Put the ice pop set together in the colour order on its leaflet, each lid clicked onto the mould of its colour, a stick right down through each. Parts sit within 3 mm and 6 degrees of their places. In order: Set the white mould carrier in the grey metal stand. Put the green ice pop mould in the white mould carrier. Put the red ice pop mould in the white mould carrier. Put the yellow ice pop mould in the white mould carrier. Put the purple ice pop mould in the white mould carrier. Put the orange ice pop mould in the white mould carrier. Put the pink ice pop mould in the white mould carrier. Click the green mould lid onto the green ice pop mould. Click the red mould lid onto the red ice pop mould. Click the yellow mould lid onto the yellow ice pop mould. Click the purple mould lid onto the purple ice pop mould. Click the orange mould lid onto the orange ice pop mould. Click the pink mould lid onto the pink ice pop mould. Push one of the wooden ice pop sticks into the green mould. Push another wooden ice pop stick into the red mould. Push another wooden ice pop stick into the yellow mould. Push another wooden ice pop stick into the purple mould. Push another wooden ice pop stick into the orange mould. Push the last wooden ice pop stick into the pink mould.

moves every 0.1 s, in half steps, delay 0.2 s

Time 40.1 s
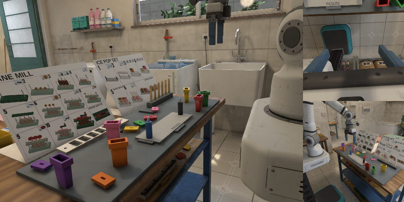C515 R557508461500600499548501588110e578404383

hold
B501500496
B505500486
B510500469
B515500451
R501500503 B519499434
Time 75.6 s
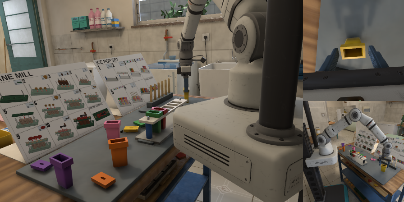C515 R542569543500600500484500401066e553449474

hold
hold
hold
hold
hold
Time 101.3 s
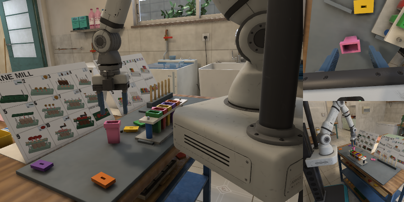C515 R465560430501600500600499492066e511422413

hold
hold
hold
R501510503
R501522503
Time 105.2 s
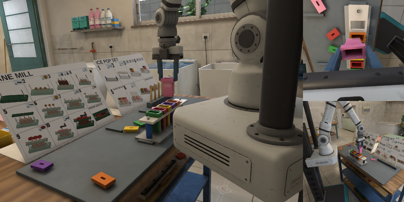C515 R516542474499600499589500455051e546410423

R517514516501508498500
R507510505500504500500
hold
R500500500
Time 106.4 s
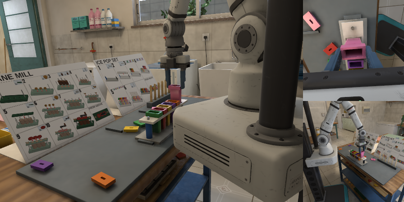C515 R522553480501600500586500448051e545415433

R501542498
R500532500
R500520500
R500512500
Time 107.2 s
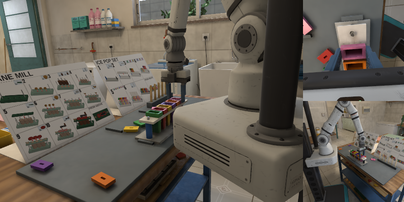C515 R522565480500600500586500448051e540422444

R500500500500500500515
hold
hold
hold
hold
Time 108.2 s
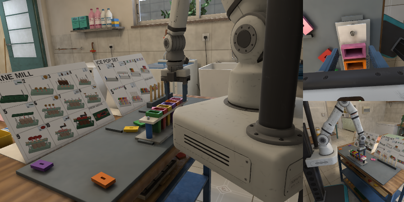C515 R522563480500600500585500447066e540422443

R421470472500520500500
R406488466499522502500
R402506465497520501500
R404522465497520501500
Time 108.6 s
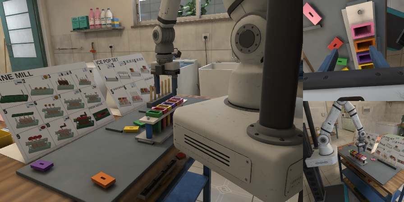C515 R509556475501600501578500437069e537418435

R411540470499520502500
R423556473499520502500
R451564482499514502500
R478564491499508502500
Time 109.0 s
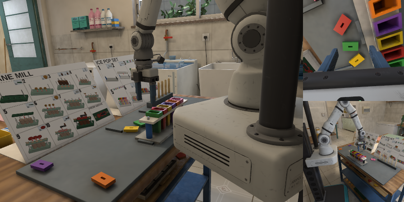C515 R489562468501600500567499426069e525422434

R494548498
R498530499500502500500
R500512500
R500504500
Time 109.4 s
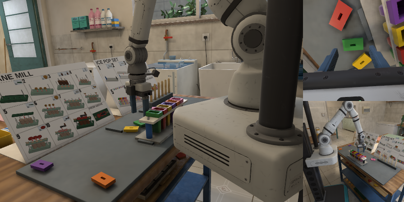C515 R484574466500600499563499422069e515431439

hold
hold
R500510500
R500520500
R500528500
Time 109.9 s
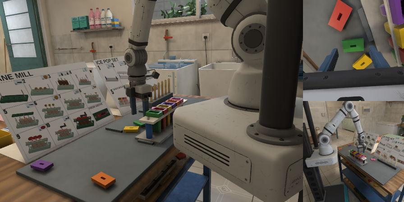C515 R484575466501600499563499422069e514432439

R500530500
R500524500
R500516500
R500506500
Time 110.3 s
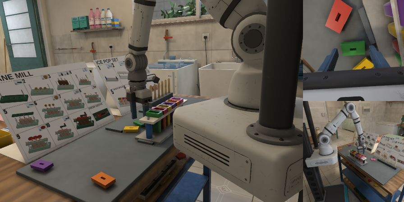C515 R484580466501600499563499422069e511436442

hold
R500498500500500500475
R500500500
hold
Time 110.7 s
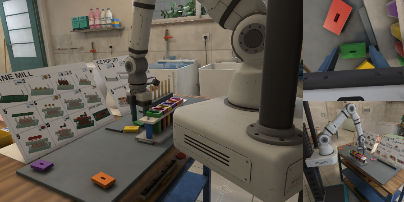C515 R484583466501600499563499422069e510438443

hold
hold
hold
hold
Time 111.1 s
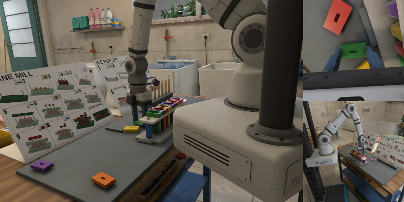C515 R484583466501600499563499422053e510438443

hold
R500486500
R500470500
R501446498
R503428497
R507420488500494500500
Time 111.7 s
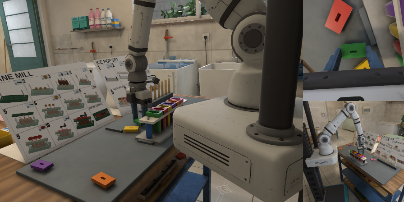C515 R484580466500600500563499422053e512435442

R516422472500486500500
R527434450500480500500
R537448431500476500500
R541462421500476500500
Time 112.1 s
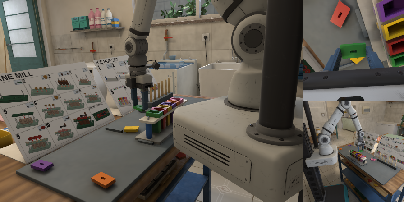C515 R486563463500600500567500425053e521424432

R541474421498476499500
R536486433498478499500
R528496447500480500500
R518502466500486500500
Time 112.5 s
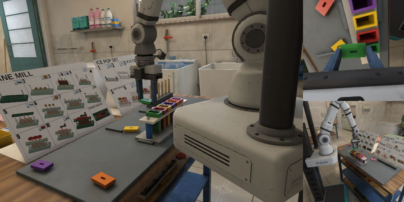C515 R494555447500600500579500439053e530414420

R509506484498492499500
R503504497498496499500
hold
hold
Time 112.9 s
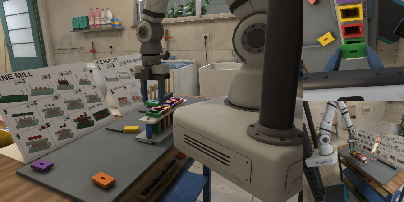C515 R499554439500600500585500448053e532412416

hold
R500512500
R500522500
R500528500
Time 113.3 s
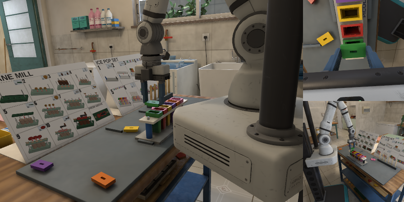C515 R499555439500600500586500448053e532412416

R500528500
R500526500
R500520500
R500516500
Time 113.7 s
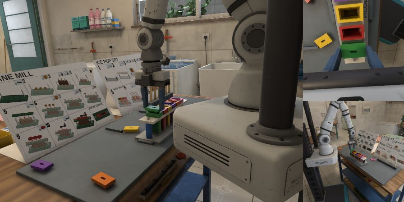C515 R499560439500600499586500448053e527415420

R500518500
hold
hold
R500510500
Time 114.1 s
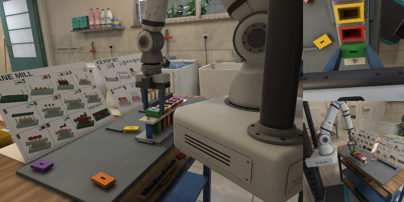C515 R499561439500600500586500448053e526416421

R500502500500500500515
R500500500
hold
hold
hold
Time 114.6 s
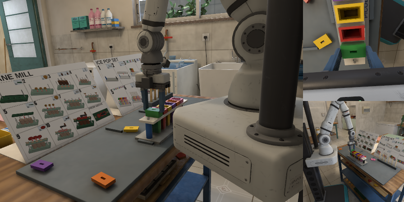C515 R499561439500600500586500448053e526416420

hold
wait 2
R501488503500496500500
R500474511500490500500
R496466535500480500500
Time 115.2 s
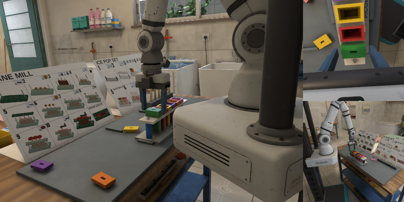C515 R499562439500600500586500448068e526416420

R493468564500472500500
R490482589501466498500
R489498601501464498500
R489514606500466500500
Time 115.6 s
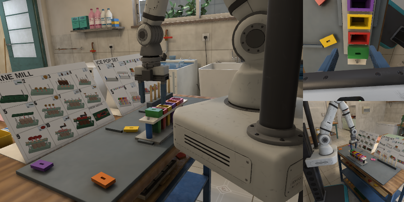C515 R498555447500600500592500460068e531414420

R489526606500466500500
R491544596502466501500
R491558581503468499500
R494566552503474499500
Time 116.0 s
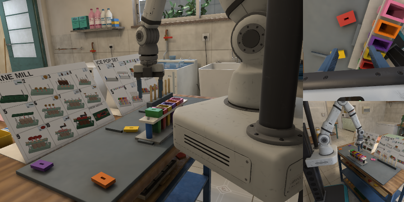C515 R496557469500600499599500486068e529420433

R498566525502484501500
R499550508502492501500
R499530502
hold
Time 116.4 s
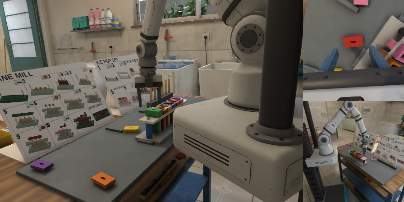C515 R494571481500600499600500505068e523431446

R501504498
hold
hold
R499510497
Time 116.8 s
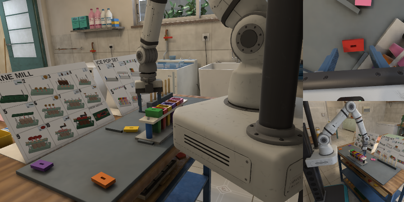C515 R494575482500600500600500506068e521434448

R499522497
R500530500
R499532502
R500526500
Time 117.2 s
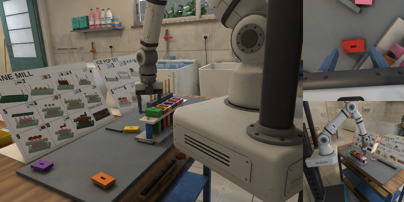C515 R494577481500600500600500506068e520435449

R500516500
R500506500
hold
R500498500500500500476
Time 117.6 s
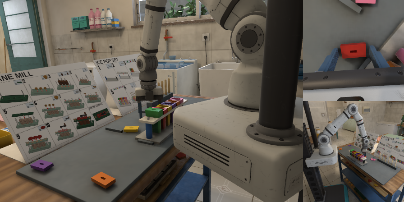C515 R494583481500600500600500506068e518439452

hold
R500500500
hold
hold
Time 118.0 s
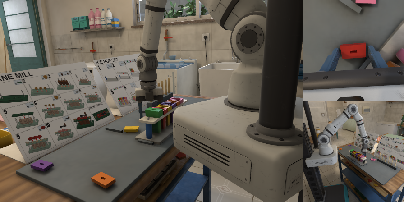C515 R494583482500600500600500506059e518439452

hold
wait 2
R500484500
R501464498
R502436494500506500500
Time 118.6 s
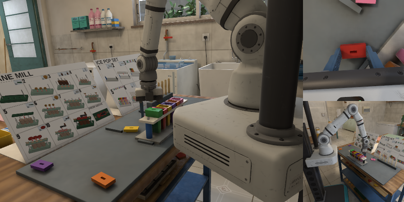C515 R494583482500600500600500506053e518439452

R504414484500514500500
R511406461500524500500
R517414438498530499500
R521434422498534499500
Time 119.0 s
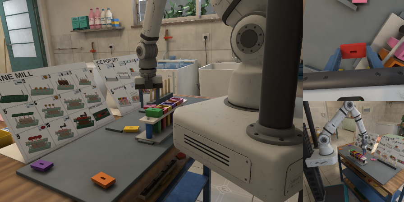C515 R495568479500600501600500499053e523430445

R523454412498538499500
R524472408500538500500
R523486410499538502500
R520498428497534501500
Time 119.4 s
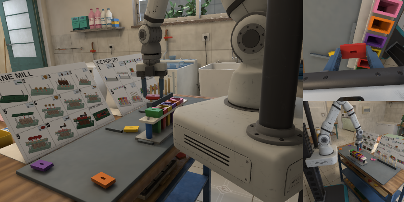C515 R499555462500600500596500472053e531417429

R514506450498526499500
R507508473498518499500
R503506488500512500500
R502504496
